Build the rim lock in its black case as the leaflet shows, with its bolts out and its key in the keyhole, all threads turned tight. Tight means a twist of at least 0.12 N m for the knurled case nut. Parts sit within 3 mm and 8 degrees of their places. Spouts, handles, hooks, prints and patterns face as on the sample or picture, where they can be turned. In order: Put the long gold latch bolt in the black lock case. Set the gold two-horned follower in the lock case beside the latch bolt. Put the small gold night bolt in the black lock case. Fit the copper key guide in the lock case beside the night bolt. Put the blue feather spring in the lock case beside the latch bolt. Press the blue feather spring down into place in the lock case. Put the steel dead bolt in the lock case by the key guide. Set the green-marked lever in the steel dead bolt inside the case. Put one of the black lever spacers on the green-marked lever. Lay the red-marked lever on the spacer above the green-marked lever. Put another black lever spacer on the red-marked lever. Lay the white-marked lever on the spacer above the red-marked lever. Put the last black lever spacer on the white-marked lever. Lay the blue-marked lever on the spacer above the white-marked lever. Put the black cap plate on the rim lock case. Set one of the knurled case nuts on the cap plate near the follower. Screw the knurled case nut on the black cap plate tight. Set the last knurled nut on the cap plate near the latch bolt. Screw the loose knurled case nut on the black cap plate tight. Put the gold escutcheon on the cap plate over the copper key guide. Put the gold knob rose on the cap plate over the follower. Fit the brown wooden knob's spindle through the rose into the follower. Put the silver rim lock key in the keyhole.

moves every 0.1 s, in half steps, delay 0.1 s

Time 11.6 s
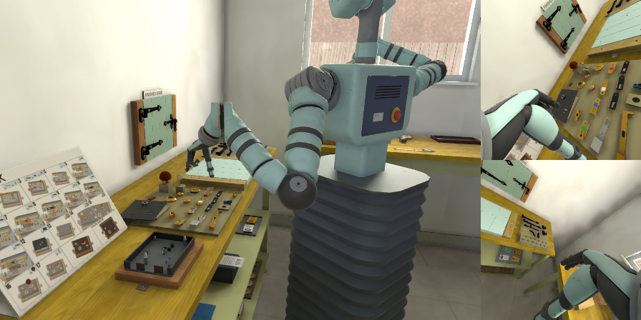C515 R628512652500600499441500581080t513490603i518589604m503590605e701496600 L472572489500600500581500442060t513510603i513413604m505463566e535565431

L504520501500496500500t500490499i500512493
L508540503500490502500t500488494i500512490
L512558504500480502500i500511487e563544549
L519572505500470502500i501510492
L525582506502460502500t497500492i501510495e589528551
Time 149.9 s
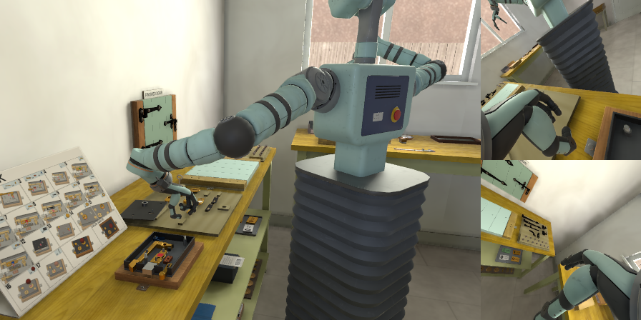C515 R628512652500600499441500581080t513490603i518589604m503590605e701496600 L464601472513598487433499425014t514479591i514442592m506463562e499533428

L515494555502436502500
L515494553504436503500
L515494555504436503500
L515494555502436502500
L513496555502436502500
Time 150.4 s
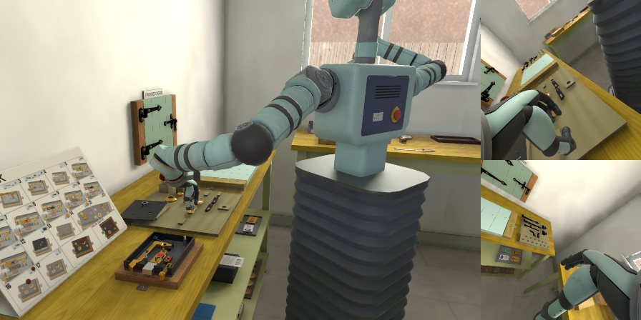C515 R628512652500600499441500581080t513490603i518589604m503590605e701496600 L469600487517599497487499401014t514479591i514442592m506463562e508535422

L515496555502436502500
L515496557502436502500e515504492
L517496558502438502500e518526501
L518496562502438502500e526558513
L518496564502438502500e537590531
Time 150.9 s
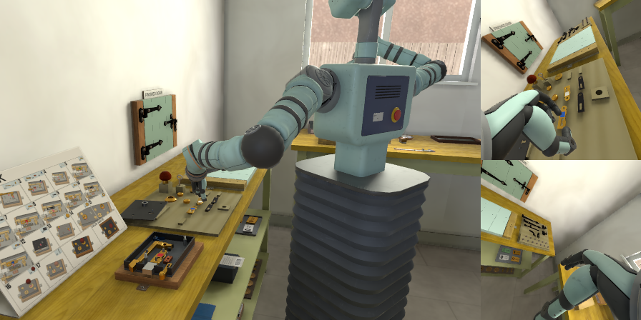C515 R628512652500600499441500581080t513490603i518589604m503590605e701496600 L472600501515599505540498408014t514479591i514442592m506463562e514537420

L517496566502436502500e542610552
L517498568500436502500e538616573
L518500572500436502500e536616597
L520504576500438502500
L518516574500442500500
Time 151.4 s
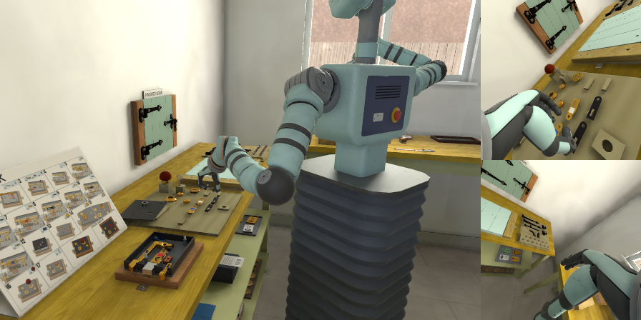C515 R628512652500600500441500581080t513490603i518589604m503590605e701496600 L478600521507599513588500452014t514479591i514442592m506463562e524566437

L516530563500450500500
L512534537498468502500
L504530511498486502500
L500518498
hold
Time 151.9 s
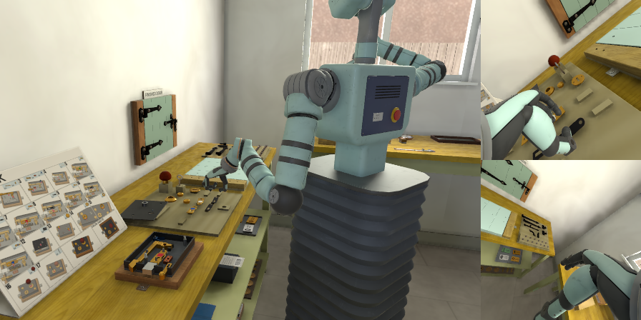C515 R628512653500600499441501581080t513490603i518589604m503590605e701496600 L482607535501599513599501488014t514479591i514442592m506463562e534581459

hold
hold
hold
hold
L498498498
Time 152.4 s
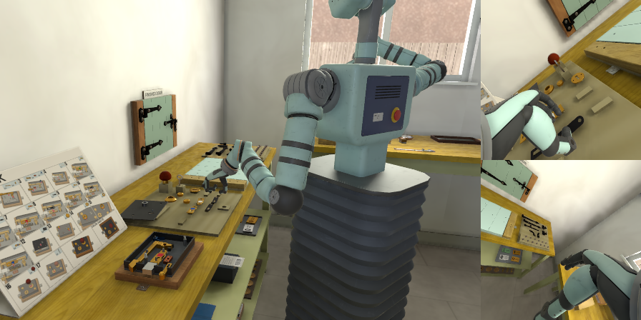C515 R628512653500600499441500581080t513490603i518589604m503590605e701496600 L482608535501599514599501488014t514479591i514442592m506463562e534581459

L496498497
hold
hold
hold
hold
Le515504507
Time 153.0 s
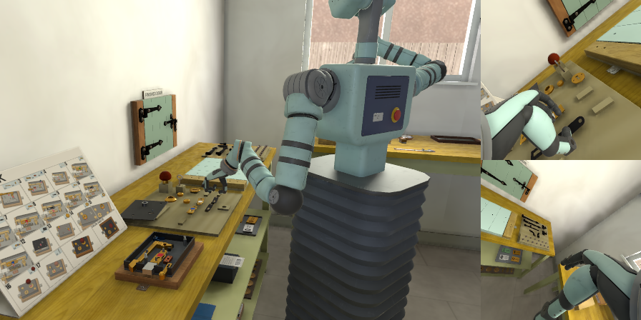C515 R628512653500600499441500581080t513490603i518589604m503590605e701496600 L481608535501599514599501488014t514479591i514442592m506463562e534581459

Le533510520
Le533510520
hold
hold
hold
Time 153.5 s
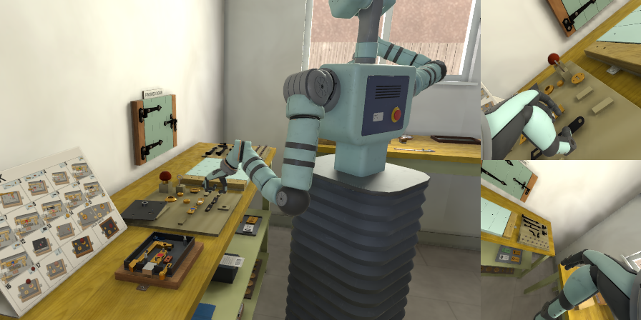C515 R628512653500600499441500581080t513490603i518589604m503590605e701496600 L481608535501599514599501488014t514479591i514442592m506463562e539583462

L498514498500500498500
L498528498
L498530498
L498526498
L500514498
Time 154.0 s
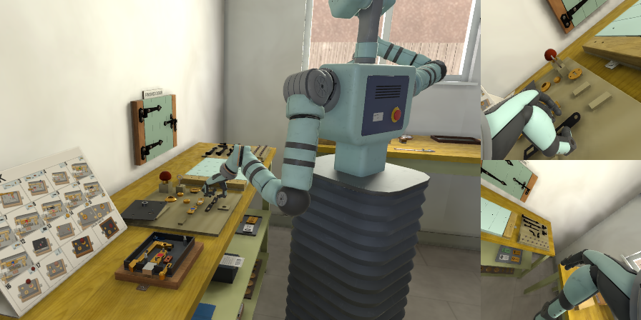C515 R628512653500600499441500581080t513490603i518589604m503590605e701496600 L481613535502599513599500488014t514479591i514442592m506463562e539582461

hold
L498498500
hold
Lt500497500i500503500
Lt500495500i500505500
L496498499
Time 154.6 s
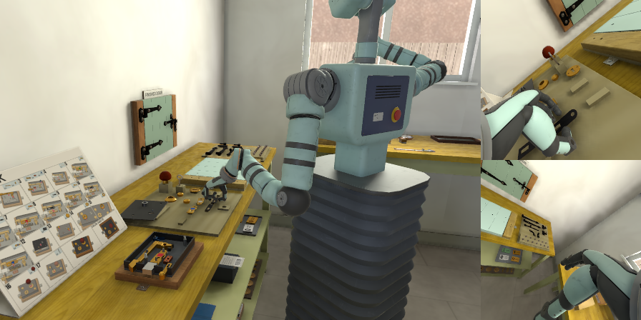C515 R628512653500600499441500581080t513490603i518589604m503590605e701496600 L481615535502599514599500488014t514479591i514442592m506463562e539582461

Li501505500
L496498499t501498499i501505500
Li501505500
L498498498t500502499i500501499
Lt500499499i500502499m500500499
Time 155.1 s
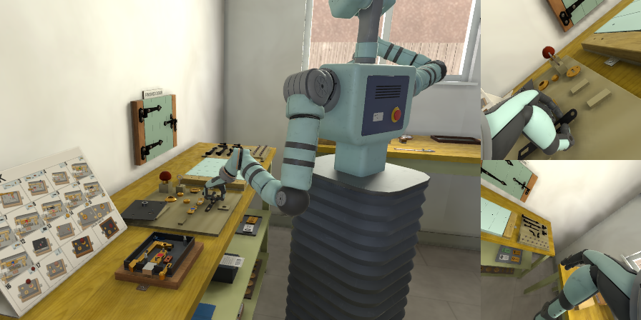C515 R628512653500600499441500581080t513490603i518589604m503590605e701496600 L481615535502599514599500488006t514475591i515449592m506463562e538582461

Li500501498m500500497
Lt500497499i500503499
Lt500497499m500500497
L498498498m500500497
L498490498
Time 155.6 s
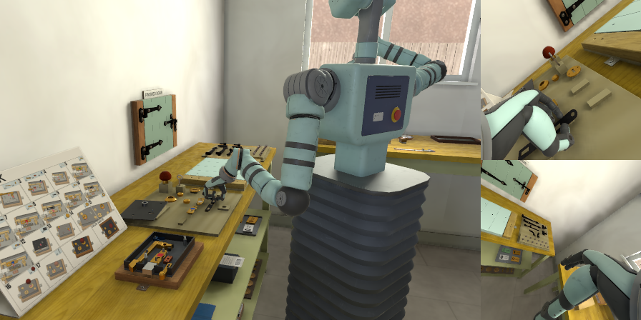C515 R628512653500600499441500581080t513490603i518589604m503590605e701496600 L481615535502599514599500488005t515475590i515450591m506463560e538582461

L499480494m500500497
L493468479t500497499i500504499
L489462460
L483464434
L476468413500502500500e494468426
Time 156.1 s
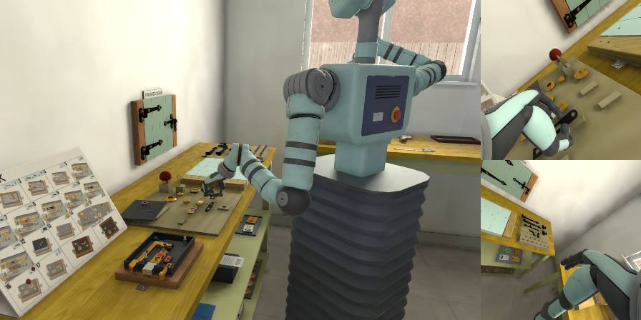C515 R628512653500600499441500581080t513490603i518589604m503590605e701496600 L479609530502599514599500488005t515474590i515451592m506463556e539581458

L474474402e494458414
L474482400500502500500
L472486400498504500500
L474486402
L474490402500502500500
